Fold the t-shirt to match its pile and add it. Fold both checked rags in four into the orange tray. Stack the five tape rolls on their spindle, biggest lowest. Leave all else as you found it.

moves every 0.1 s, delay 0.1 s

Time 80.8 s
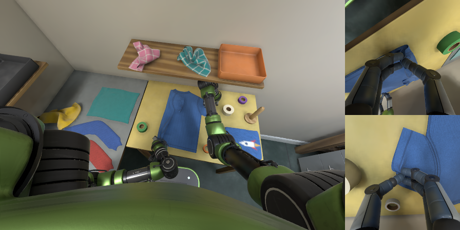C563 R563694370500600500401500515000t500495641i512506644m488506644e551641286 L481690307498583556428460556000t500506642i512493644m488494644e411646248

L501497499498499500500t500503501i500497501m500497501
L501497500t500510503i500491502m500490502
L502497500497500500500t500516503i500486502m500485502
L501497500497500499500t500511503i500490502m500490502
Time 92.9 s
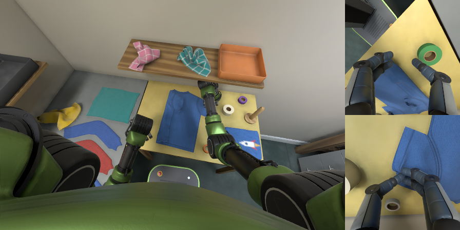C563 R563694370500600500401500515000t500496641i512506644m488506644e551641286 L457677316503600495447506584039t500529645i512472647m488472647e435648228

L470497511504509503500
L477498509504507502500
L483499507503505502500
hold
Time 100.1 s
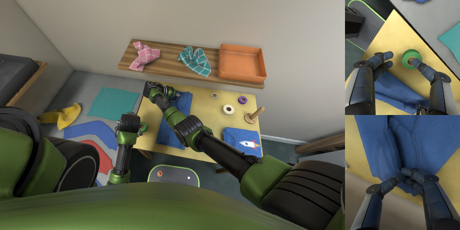C563 R504692380535591523408538491000t500497642i512506645m488506645e517626297 L449680319500600499454501589039t500529645i512472647m488472647e442651223

hold
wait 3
R500498499t500508496i500492496m500492496
Rt500496501i500501500m500501500
R499497499t500489504i500507502m500507502
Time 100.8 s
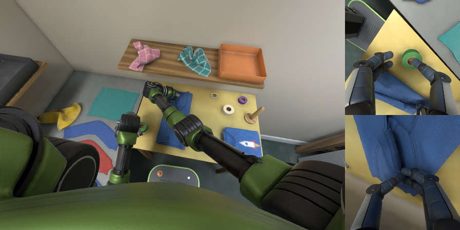C563 R503688380535591523408537492000t500497642i512506645m488506645e515621298 L447676320500600499455501589039t500529645i512472647m488472647e439648224

R499497499t500483504i500513502m500512502
R498497499t500487504i500510502m500509502
R498497499t500488501i500511500m500511500
R498497499500499501500t500497500i500503500m500504500
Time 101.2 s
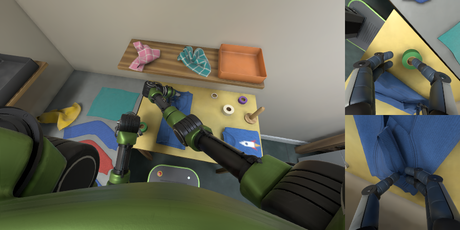C563 R503688381535591523408537492017t500482646i512516647m488516647e514621298 L447676320500600499455501589039t500529645i512472647m488472647e439648224

R498497499t500493500i500507500m500508500
R498497498501499501500t500497500i500504500m500504500
R497497498501499501500t500493500i500508500m500508500
R497497498501499501500
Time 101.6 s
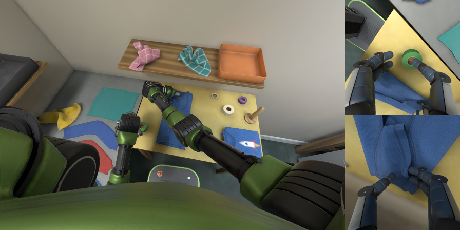C563 R502687380534591523407537491030t500476646i512523647m488523647e515622297 L447676320500600499455501589039t500529645i512472647m488472647e439647224

R497497499t500496500
R499498499
hold
hold
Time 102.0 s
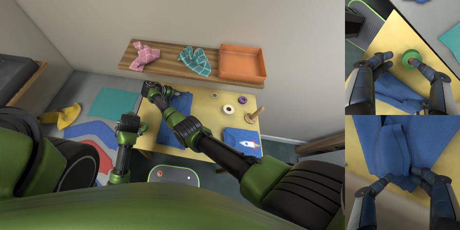C563 R501686380533591524407536490039t500472646i512528647m488528647e515622297 L447676320500600499455501589039t500529645i512472647m488472647e439648224

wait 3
R501499499
hold
hold
R501497498501498501500
R500495497502497501500
R498491492504494501500
R497487486506493501500
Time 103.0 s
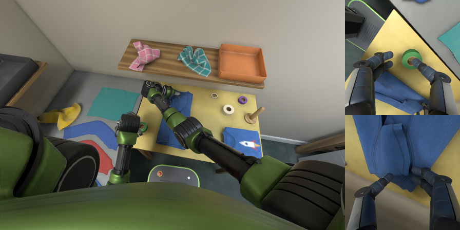C563 R501690380532591526407535488039t500472646i512528647m488528647e518629294 L449680319500600499454501589039t500529645i512472647m488472647e442651223

R499484477505491503500
R503482470503491504500i500499500m500499500
R509482466499492506500
R514484464496493506500t500501500
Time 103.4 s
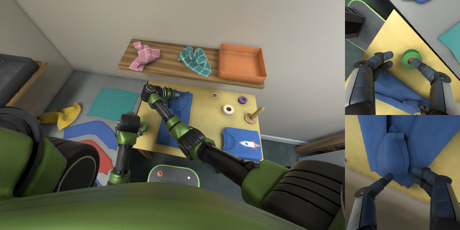C563 R501684372524591533408532479038t500472646i512527647m488527647e525640282 L449680319500600499454501589039t500529645i512472647m488472647e442651223

R519487463495494506500
R521489463495495506500
R523490463495496505500
R523491464495496505500i500499500m500499500
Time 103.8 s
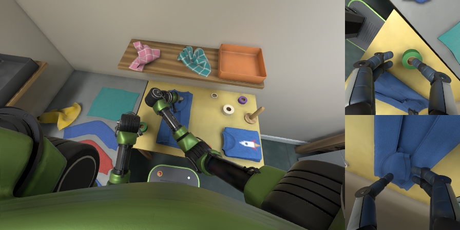C563 R505677362517594530407525474037t500472646i512527647m488527647e531644272 L447676320500600499455501589039t500529645i512472647m488472647e439648225

R524492464495496505500
R524493464495496505500t500501500
R525494464494497505500
R525496464494497505500t500502500m500499500
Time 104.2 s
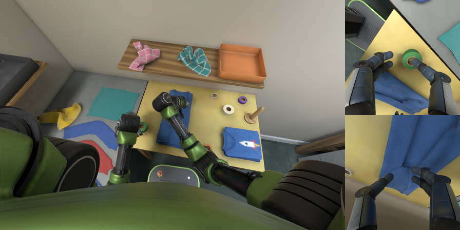C563 R513674349510597524407517468036t500473646i512526647m488526647e539649262 L447676320500600499455501589039t500529645i512472647m488472647e439648225

R525497465494499504500t500501500i500499500
R525499465494500504500t500501500
R526499465494502503500
R526500465494502503500i500499500m500499500
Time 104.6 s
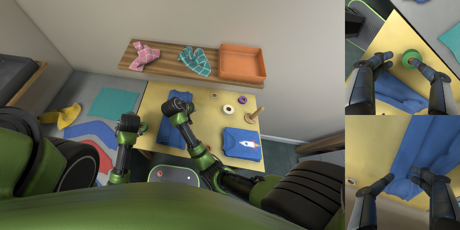C563 R520674339505598519407511466034t500474646i512525647m488525647e546651254 L447676320500600499455501589039t500529645i512472647m488472647e439648225

R526500465494503503500
R526501466494503503500t500501500
R527501466494503503500
R527502467495503503500
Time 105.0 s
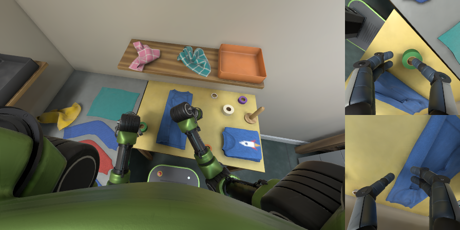C563 R528674328502599512405506468033t500475646i512525646m488525647e551653246 L447676320500600499455501589039t500529645i512472647m488472647e439648225

R525502470495502503500
R522502473496502502500i500499500m500499500
R517502479496502502500
R513501485
